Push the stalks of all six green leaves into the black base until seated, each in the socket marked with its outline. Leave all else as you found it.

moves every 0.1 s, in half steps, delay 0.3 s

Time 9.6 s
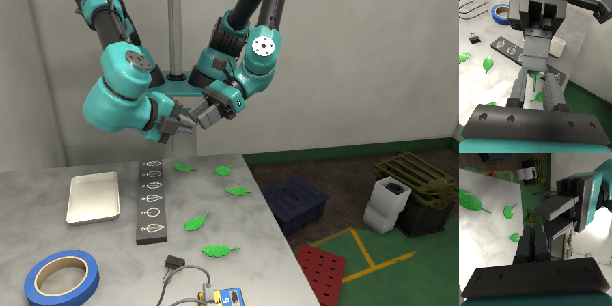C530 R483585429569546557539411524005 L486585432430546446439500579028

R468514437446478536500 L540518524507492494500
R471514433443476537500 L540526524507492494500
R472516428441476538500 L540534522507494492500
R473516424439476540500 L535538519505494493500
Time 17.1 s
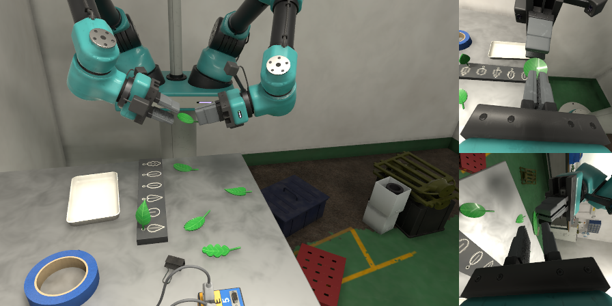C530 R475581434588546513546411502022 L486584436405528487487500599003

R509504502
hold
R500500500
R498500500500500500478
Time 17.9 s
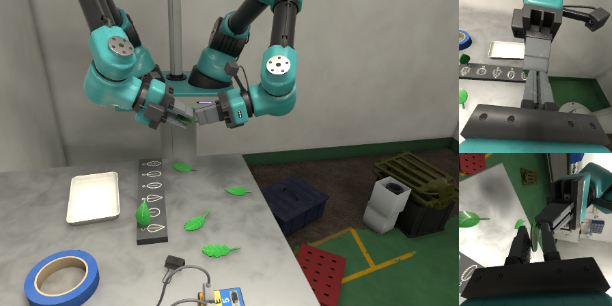C530 R481584435588546513546411501012 L486584436405528487487500599003

hold
hold
hold
L500500500500500500525
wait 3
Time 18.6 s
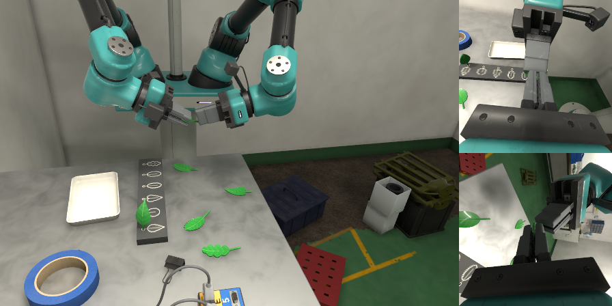C530 R481584435588546514546411501005 L486584436405528487487500599003

hold
hold
hold
hold
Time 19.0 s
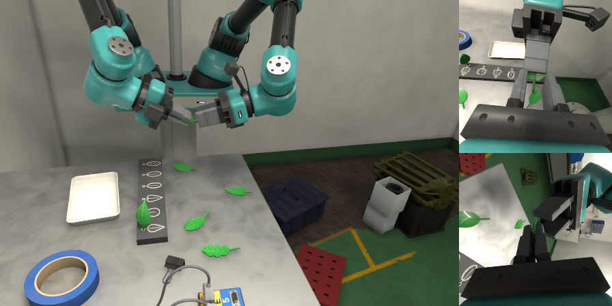C530 R481584435588546513546411501005 L486584436405528487487500599028

R484504491493494514500 L514502499499502496500
R469506482486486528500 L532504495501504494500
R465510469479480544500 L546510488502506489500
R463514453475476555500 L551522481501506485500
R465514442472476559500 L550528477501506485500
R468516437470476560500 L549534473501508485500
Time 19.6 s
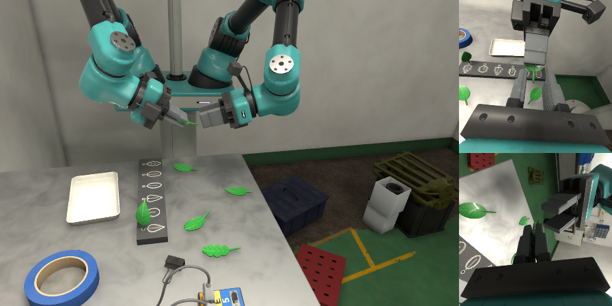C530 R477585432579559516558419511005 L491585435406531489489500599028

R471516433470474560500 L549538471500508484500
R474520430470474560500 L545538470500506484500
R476522425468474560500 L543540470499506486500
R479526423469474562500 L543544470499506486500
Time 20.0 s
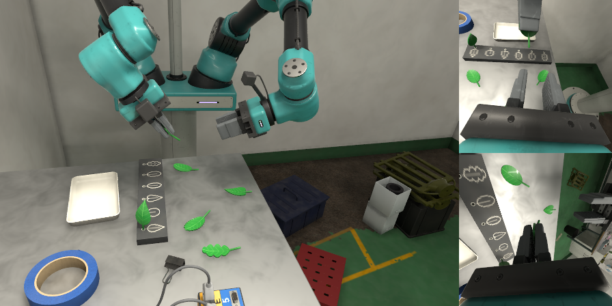C530 R469588420545589512581454537005 L502591430409542495495500600028

R481534422470474560500 L541546473501506485500
R483544422471476555500 L537546472501506487500
R485560432480482539500 L533550472501506487500
R493570450488490521500 L529552475499506488500
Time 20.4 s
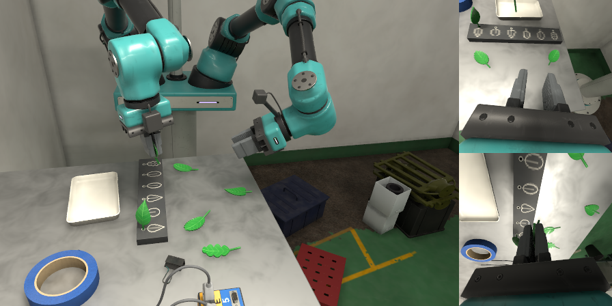C530 R464593404501600495581502558005 L512600423414552499499501600028

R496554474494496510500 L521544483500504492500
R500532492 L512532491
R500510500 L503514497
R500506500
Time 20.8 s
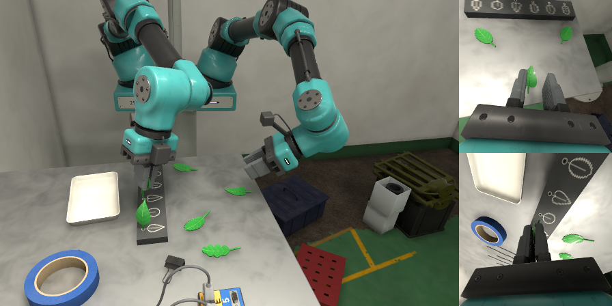C530 R462606391478596482571528565005 L519611418419559503504500600028

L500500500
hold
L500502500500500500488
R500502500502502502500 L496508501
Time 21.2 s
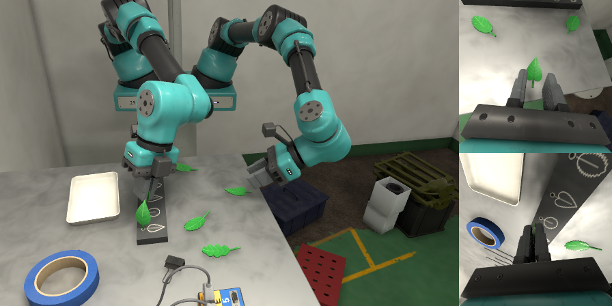C530 R462608391477596481570529565005 L520614417420560504504499600028

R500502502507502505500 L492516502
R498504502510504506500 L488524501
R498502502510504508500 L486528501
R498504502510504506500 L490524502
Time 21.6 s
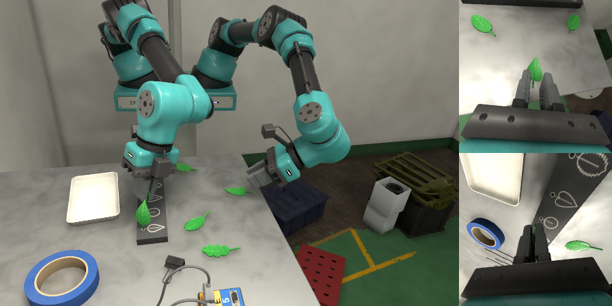C530 R462608391476596484570529565005 L519616417420560504504499600016

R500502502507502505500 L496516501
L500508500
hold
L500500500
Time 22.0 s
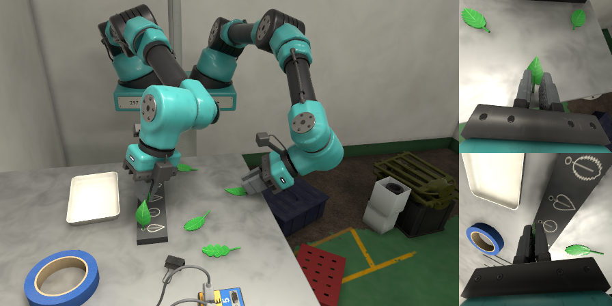C530 R462609391472595491571528565005 L517621418420560504504499600016

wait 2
R500502500496500501500
R502506500494500501500
R502508498496500501500
R501510496
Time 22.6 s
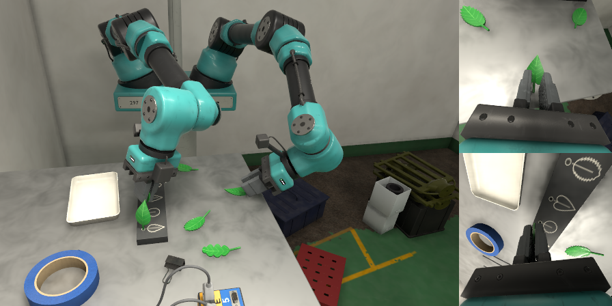C530 R462609391471595491571528565005 L517621417420560504504499600016

R499510496
R499510496
R500500500
R500496500
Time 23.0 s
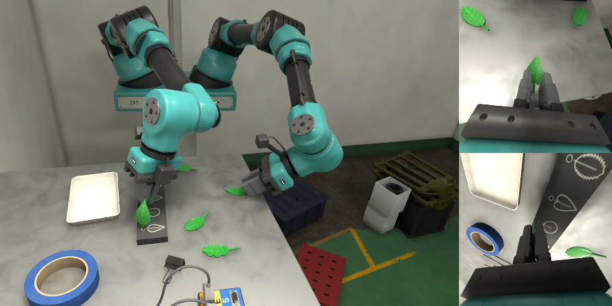C530 R462611391470595488571530564005 L517621417420560504504499600016

hold
hold
hold
hold
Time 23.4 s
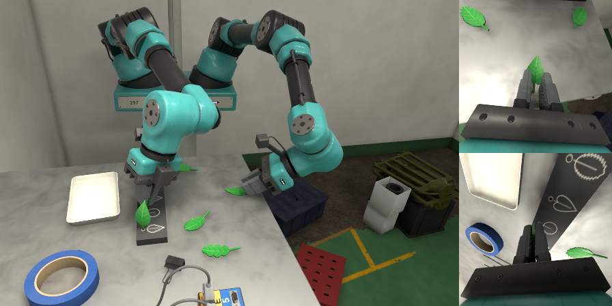C530 R462611390470595488571530564005 L517621417420560504504499600016

R500496500 L500500500500500500484
R500494500
R500496498500502500500
R499500496
hold
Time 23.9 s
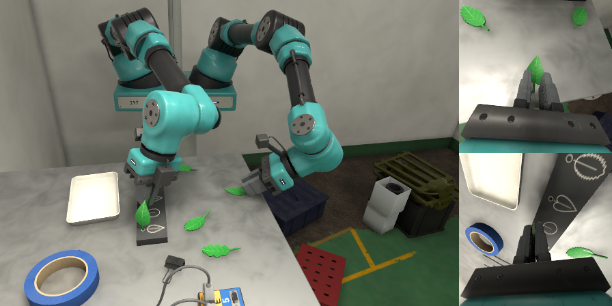C530 R462610390470595488571530564005 L517621418420560504504499600007

R500504500
R500508500
R500508500
R500508500
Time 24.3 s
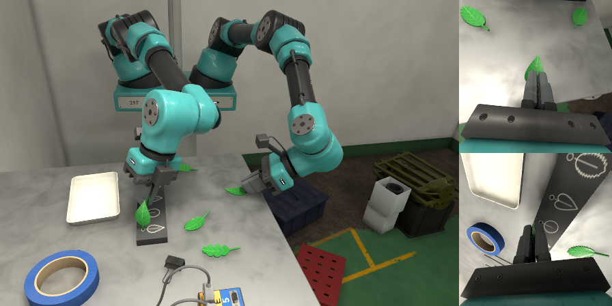C530 R462610390470595488571530563005 L517621418420560504504499600002

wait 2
R500510500
hold
R500508500
hold
R500508502
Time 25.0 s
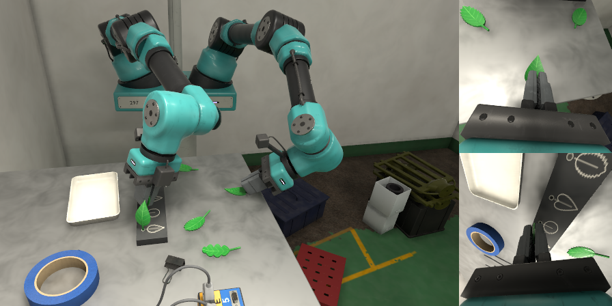C530 R462611390470595488571530563005 L517621418420560504504499600002

R500508500
R502506498
R500508498
R498508498
R496506501
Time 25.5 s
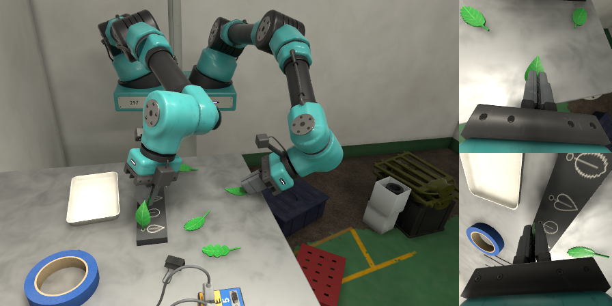C530 R462611390470595488571530563005 L517621418420560504504499600002

R494506501
hold
R498508502
R499506504
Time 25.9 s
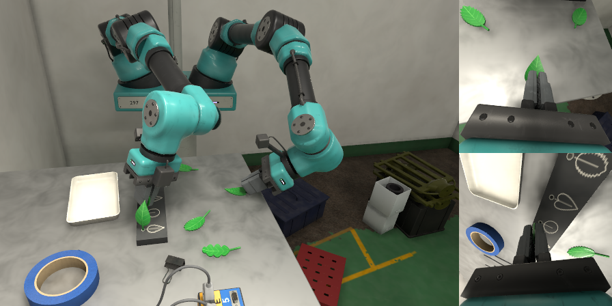C530 R462611390470595488571530563005 L517621418420560504504499600002

R501506504
R503506503
R504506501
R506506499
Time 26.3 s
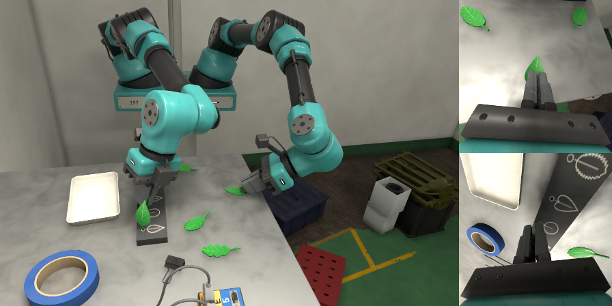C530 R461611390470595488571530563005 L517621417420560504504499600002

R502504500
R500502500
R498502500500500500500
R498502500
